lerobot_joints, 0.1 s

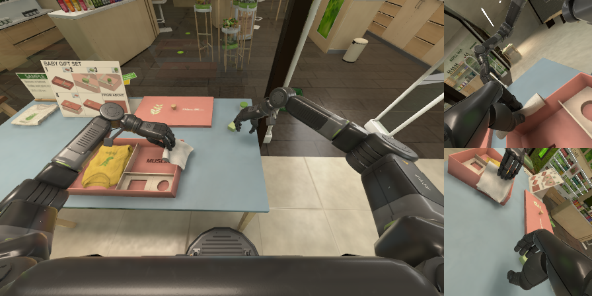R joints 68 34 -70 77 90 -58 -38, 555 -107 115, 6 0 -100, 32 95 2, 41, tips 14 19 125, 21 75 126, 4 75 126, -12 76 122, -28 77 109. L joints 43 47 -38 81 112 -82 -79, 450 220 118, 0 -32 -95, 9 94 -32, 0, tips 13 -37 125, 21 -49 125, 4 -52 126, -12 -47 122, -28 -49 109. Torso joints 329. Base. Head 0 52. Camera 75 0 615, 60 0 -80, 0 -100 0
{"right_j1.pos": 67.7, "right_j2.pos": 33.7, "right_j3.pos": -70.0, "right_j4.pos": 76.8, "right_j5.pos": 89.8, "right_j6.pos": -58.4, "right_j7.pos": -38.4, "right_grip.pos": 43, "right_thumb_x.pos": 14.4, "right_thumb_y.pos": 19.0, "right_thumb_z.pos": 124.5, "right_index_x.pos": 21.0, "right_index_y.pos": 74.9, "right_index_z.pos": 126.0, "right_middle_x.pos": 4.3, "right_middle_y.pos": 74.7, "right_middle_z.pos": 125.5, "right_ring_x.pos": -12.3, "right_ring_y.pos": 75.5, "right_ring_z.pos": 121.5, "right_little_x.pos": -27.8, "right_little_y.pos": 77.2, "right_little_z.pos": 109.4, "left_j1.pos": 42.7, "left_j2.pos": 47.0, "left_j3.pos": -37.9, "left_j4.pos": 80.8, "left_j5.pos": 111.9, "left_j6.pos": -82.5, "left_j7.pos": -79.4, "left_grip.pos": 0, "left_thumb_x.pos": 13.3, "left_thumb_y.pos": -36.6, "left_thumb_z.pos": 125.2, "left_index_x.pos": 21.4, "left_index_y.pos": -49.3, "left_index_z.pos": 125.3, "left_middle_x.pos": 3.8, "left_middle_y.pos": -51.6, "left_middle_z.pos": 126.2, "left_ring_x.pos": -12.2, "left_ring_y.pos": -47.2, "left_ring_z.pos": 121.7, "left_little_x.pos": -27.7, "left_little_y.pos": -48.7, "left_little_z.pos": 109.1, "t1.pos": 329.4, "forward.pos": 0.0, "left.pos": 0.0, "turn_left.pos": 0.0, "pan.pos": -0.1, "tilt.pos": 52.1}

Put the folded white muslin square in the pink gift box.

{"right_j1.pos": 67.8, "right_j2.pos": 33.7, "right_j3.pos": -70.0, "right_j4.pos": 76.8, "right_j5.pos": 89.8, "right_j6.pos": -58.5, "right_j7.pos": -38.4, "right_grip.pos": 42, "right_thumb_x.pos": 14.6, "right_thumb_y.pos": 18.9, "right_thumb_z.pos": 124.5, "right_index_x.pos": 21.0, "right_index_y.pos": 74.9, "right_index_z.pos": 125.9, "right_middle_x.pos": 4.4, "right_middle_y.pos": 74.8, "right_middle_z.pos": 125.5, "right_ring_x.pos": -12.3, "right_ring_y.pos": 74.8, "right_ring_z.pos": 121.5, "right_little_x.pos": -27.7, "right_little_y.pos": 77.4, "right_little_z.pos": 109.4, "left_j1.pos": 42.1, "left_j2.pos": 47.4, "left_j3.pos": -38.4, "left_j4.pos": 78.7, "left_j5.pos": 113.5, "left_j6.pos": -82.5, "left_j7.pos": -82.4, "left_grip.pos": 0, "left_thumb_x.pos": 18.7, "left_thumb_y.pos": -71.6, "left_thumb_z.pos": 108.4, "left_index_x.pos": 18.8, "left_index_y.pos": -31.0, "left_index_z.pos": 116.9, "left_middle_x.pos": 4.9, "left_middle_y.pos": -41.8, "left_middle_z.pos": 120.8, "left_ring_x.pos": -12.1, "left_ring_y.pos": -47.0, "left_ring_z.pos": 121.6, "left_little_x.pos": -27.5, "left_little_y.pos": -49.4, "left_little_z.pos": 109.1, "t1.pos": 329.0, "forward.pos": 0.0, "left.pos": 0.0, "turn_left.pos": 0.0, "pan.pos": -0.1, "tilt.pos": 52.1}
